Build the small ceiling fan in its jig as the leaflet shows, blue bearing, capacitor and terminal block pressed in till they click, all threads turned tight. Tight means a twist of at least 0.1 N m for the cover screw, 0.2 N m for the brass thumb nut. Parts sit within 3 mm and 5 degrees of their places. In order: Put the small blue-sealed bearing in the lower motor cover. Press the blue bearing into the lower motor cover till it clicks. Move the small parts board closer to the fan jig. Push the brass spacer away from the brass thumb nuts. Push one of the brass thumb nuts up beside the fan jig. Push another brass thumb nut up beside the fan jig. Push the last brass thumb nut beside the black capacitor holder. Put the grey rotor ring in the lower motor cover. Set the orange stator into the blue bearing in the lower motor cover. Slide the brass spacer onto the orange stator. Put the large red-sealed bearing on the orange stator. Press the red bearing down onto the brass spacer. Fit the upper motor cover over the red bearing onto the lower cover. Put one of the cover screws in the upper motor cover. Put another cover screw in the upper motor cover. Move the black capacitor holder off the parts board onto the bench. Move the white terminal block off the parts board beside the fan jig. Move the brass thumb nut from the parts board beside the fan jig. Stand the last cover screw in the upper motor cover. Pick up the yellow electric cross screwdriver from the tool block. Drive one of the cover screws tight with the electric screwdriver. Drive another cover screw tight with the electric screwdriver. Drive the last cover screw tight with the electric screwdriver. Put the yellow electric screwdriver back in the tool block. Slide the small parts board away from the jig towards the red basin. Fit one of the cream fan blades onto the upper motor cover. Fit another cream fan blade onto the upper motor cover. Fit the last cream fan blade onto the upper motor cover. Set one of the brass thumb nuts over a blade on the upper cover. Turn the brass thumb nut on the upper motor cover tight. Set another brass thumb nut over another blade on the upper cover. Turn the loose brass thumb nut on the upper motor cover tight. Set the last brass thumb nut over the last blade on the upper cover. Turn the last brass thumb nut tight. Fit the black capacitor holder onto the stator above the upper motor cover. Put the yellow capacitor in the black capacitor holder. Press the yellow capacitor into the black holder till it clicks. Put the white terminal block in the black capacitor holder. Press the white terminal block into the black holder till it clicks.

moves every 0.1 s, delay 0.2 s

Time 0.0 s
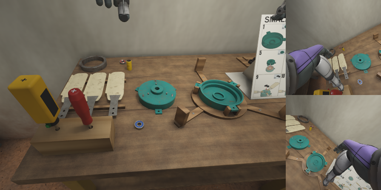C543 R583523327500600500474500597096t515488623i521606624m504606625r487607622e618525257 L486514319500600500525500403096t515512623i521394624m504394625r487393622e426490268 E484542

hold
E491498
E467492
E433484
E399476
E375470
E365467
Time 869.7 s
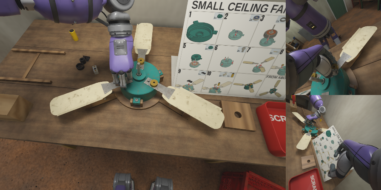C563 R606539287501600500442500581016t517525606i517569608m506544574r490540566e618518201 L479597315501600500505500600018t516469624i524437625m506436625r490460561e422528305 E506561

L501500500501535500500t500486496i499507498m500506498
L500499500501518500500t500495499i500503499m500502499r500500501
L500499500501502500500t500501500i500499500m500499500r500500502
L500499500500486500500t500501500m500499500e495498499
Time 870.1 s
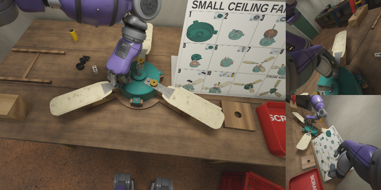C563 R606539287501600500441500581016t517525606i517569608m506544574r490540566e618518201 L479597315500600500560500580018t516470624i524437625m506436625r490460558e433527308 E506561

L500499500500473500500t500502500i500498500m500499500
L499500500500460500500t500502500i500498500m500498500
L499501500500451500500t500503500i500497500m500497500e470504492
L499500500500448500500m500498500
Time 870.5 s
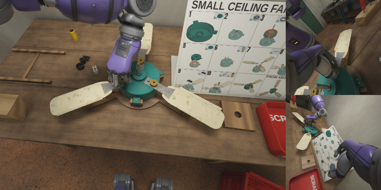C563 R606539287501600500442500581016t517525606i517569608m506544574r490540566e618518201 L479596315500600500537500593023t516472624i524434626m506434625r490460560e431526308 E506561

L499499500500446500500i500498500r500500501e460499485
L499500500500446499500t500501500m500499500r500500503
L499500500500448499500t500497500i499504500m500502500r500500506e458497478
L499500499500454499500t500495500i499506500m500505500
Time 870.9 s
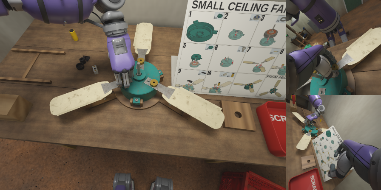C563 R606539286501600500442500581016t517525606i517569608m506544574r490540566e618518201 L479596315499600500464499593028t515474624i524432626m506432625r490460561e417528303 E506561

L500499499500465499500i500506500
L500501500500482499500t499496500i500501499m501500500
L500501501500498500500t500496499i500503499m500502499r500500499
L500501500500515500500t501489497i499506498m500506498r500500497
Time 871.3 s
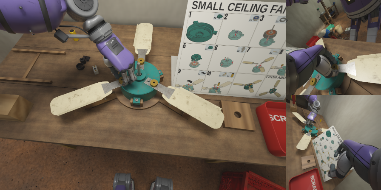C563 R606540287501600500441500581016t517525606i517569608m506544574r490540566e618518201 L479597315500600500418500557021t515471624i524436626m506435626r490460566e403527296 E506561

L501501500500528500500t502483494i498511497m499510496e521501514
L501501500500540500500t502482494r500500497
L501500501500549500500t502482494i498511497m499509497r500500497e539501521
L501500500500553500500r500500497
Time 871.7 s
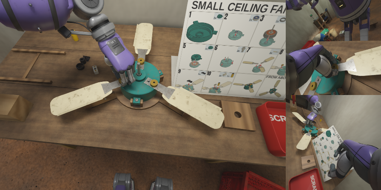C563 R606540287501600500442500581016t517525606i517569608m506544574r490540566e618518201 L479597315500600500435500576018t516469624i524437625m506436625r490460564e406528298 E506561

L501500500500554501500r500500497e542498517
L501500500501554501500r500500497
L501500500501554501500e537495511
L501500500500546500500t500481494r500499497
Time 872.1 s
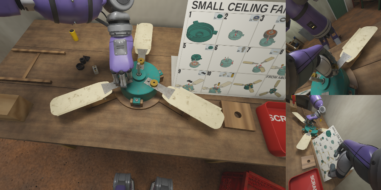C563 R606540287501600500441500581016t517525606i517569608m506544574r490540566e618518201 L479597315500600500504500600018t516469624i524437625m505436625r490460560e422528305 E506561

L501500500500536501500t500486496i499508498m500506498r500499499
L500499500500518501500t500495499i500503499m500502499r500500501
L500499500500502500500t500501500i500499500m500499500
L500499500500486500500t500501500m500499500e495498499
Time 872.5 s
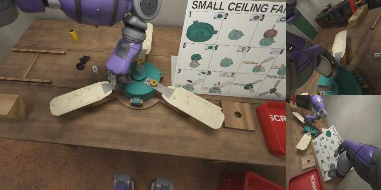C563 R606539287501600500441500581016t517525606i517569608m506544574r490540566e618518201 L479597315500600500559500580018t517470624i524437626m505436625r490459557e433527308 E506561

L500500500501473500500t500502500i499498500m500498500
L499500500501461500500t500502500i500498500m500498500
L499500500500451500500t500503500i500496500m500497500e470503492
L499500500500448499500i500497500
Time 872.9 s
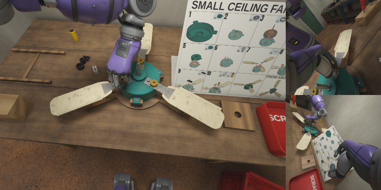C563 R606539287501600500442500581016t517525606i517569608m506544574r490540566e618518201 L479597315500600501537499593023t516472624i524434626m505434625r490459559e431527308 E506561

L499500500500447499500r500501503e460501485
L499500500500446499500t499501500m501499500r500501505
L499500500500447499500t499497500i500504500m501503500r500500507e458497478
L500500499500455499500t499495500i500506500m501505500
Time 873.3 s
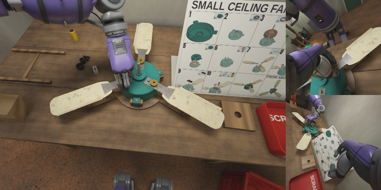C563 R606539287501600500442500581016t517525606i517569608m506544574r490540566e618518201 L479596315500600501464499593028t516474624i524431626m505432625r490460561e417528303 E506561

L500499499500466499500i500506500m500505500
L500501499t500496500i500502499m500505500
L500501500500498500500t501493498i499504498m500503498r500500499
L500501501500514500500t502486496i499507498m500506497r500500497
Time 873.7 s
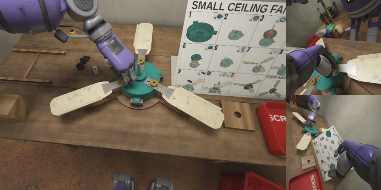C563 R606540287501600500441500581016t517525606i517569608m506544574r490540566e618518201 L479597315500600500418500557021t515471625i524436626m506435626r490460566e403527296 E506561

L500501501500527500500t502481493i499510497m499509495e522502515
L500501500500541500500t501482494m499509496r500500497
L500500500500549500500t501482494i498511497m499510497r500500497e540501522
L501500500500552501500
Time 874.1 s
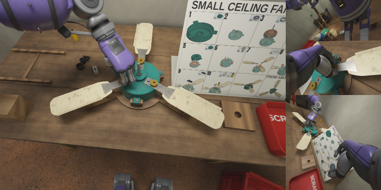C563 R606539287501600500442500581016t517525606i517569608m506544574r490540566e618518201 L479597315500600500436500576018t516469624i524436625m506436625r490460564e406528297 E506561

L501500500500553501500r500500497e542498517
L501500500500554501500
L501500500500553501500t499481494r500500497e535495510
L501500500500545500500
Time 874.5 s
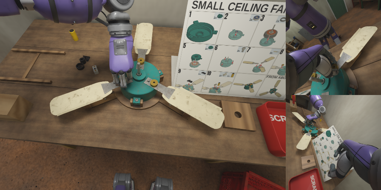C563 R606539287501600500442500581016t517525606i517569608m506544574r490540566e618518201 L479597315501600500505500600018t517469624i524437625m505437625r490460560e422528305 E506561

L501500500500535500500m501508496r500499498
L501500500501521501500
hold
Lt498482494r499499499
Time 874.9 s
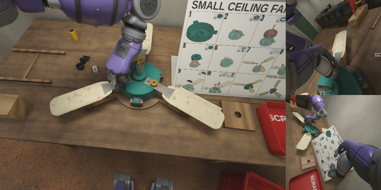C563 R606539287501600500441500581016t517525606i517569608m506544574r490540566e618518201 L479597315500600499560500580018t517469624i524437625m506436625r490459557e433527308 E506561

hold
Lt498489497i499506498m500506498r500499499
L500500499500498499500t500496499i500502499m500502499r501500500
L500499499500494499500t501500500i500499500m500499500r501501501
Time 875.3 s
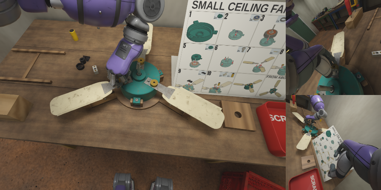C563 R606539287501600500441500581016t517525606i517569608m506544574r490540566e618518201 L479597315500600500562500578018t516469624i524437625m506436625r490458556e434527308 E506561

L500499500500484500500t501501500i500499500e494499499
L500500500500473500500t501501500i500498500m500498500
L499500500500461500500t500502500i500498500m500498500e479502495
L499500500500452500500t500503500i499496500m500497500
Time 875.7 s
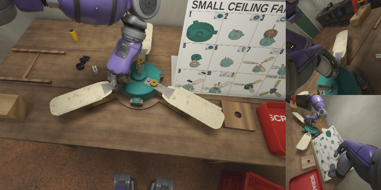C563 R606539286501600500442500581016t517525606i517569608m506544574r490540566e618518201 L479596315500600501549499587022t516471624i524435626m507434625r491459557e433527308 E506561

L499500501500447500500t500503500i500497500m500498500e465502489
L499500500500446499500r500500502
L499500500500446499500t499501500i500499500r500501505e457499481
L499500499500447499500t499497500i500503500m500503500r499501508
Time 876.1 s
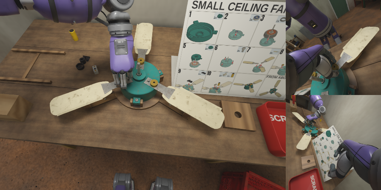C563 R606539286501600500442500581016t517525606i517569608m506544574r490540566e618518201 L479596315499600501483499599028t516474624i524431626m507431625r491459557e422528305 E506561

L499500499500454499500t499495500i500506500m500505500
L500499499500465499500e474496483
L500500500500482499500t500495500i500505500m500505500
L500501501500498500500t501494499i499503499m500503499
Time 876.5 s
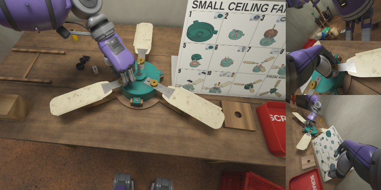C563 R606539286501600500441500581016t517525606i517569608m506544574r490540566e618518201 L479596315500600500423500564022t515472624i524435626m507434625r490460565e405528297 E506561

L500501501500515500500t501487496i499506498m499506497r500500497
L500501501500528500500t502481493i498509496m499509495
L500501500500540500500e531503519
L501500500500549500500t500481494i498511497m500510497r500500497
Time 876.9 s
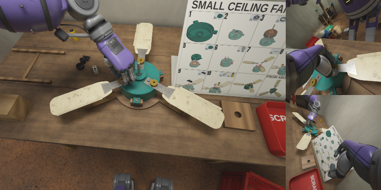C563 R606539287501600500442500581016t517525606i517569608m506544574r490540566e618518201 L479596315500600500426500567019t516470624i524436625m506435625r490460564e403527296 E506561

L501500500500554500500m500510497e544500521
L501500500500554501500t499482494r500500497
L501500500500554501500e541495514
L501500500500553501500t499481494i499510497r500499497
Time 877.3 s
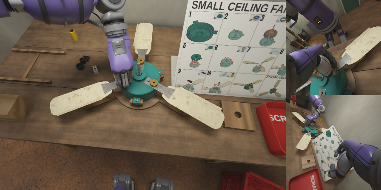C563 R606539287501600500441500581016t517525606i517569608m506544574r490540566e618518201 L479597315501600500486500599018t517469624i523437625m506436625r490460561e418529303 E506561

L501500500500547501500
L501500500500535500500t499486496i499507498m500507498
L501499499500519500500t500495499i499502499m500503499r500501501
L501499499501503500500t500501500i499499500m500499500r500501502e503496501
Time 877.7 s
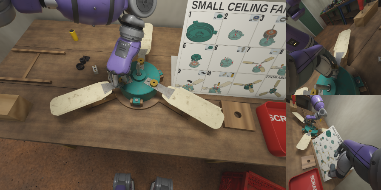C563 R606540287501600500441500581016t517525606i517569608m506544574r490540566e618518201 L479597315500600500552500586018t517469624i524437625m506436625r490459557e431527308 E506561

L500499500501486500500t500501500i500499500e494498499
L500499500500473500500t500501500i500499500m500498500
L500500500500460500500t500502500i500498500m500498500e479504495
L499501500500452500500t500503500i499496500m500497500
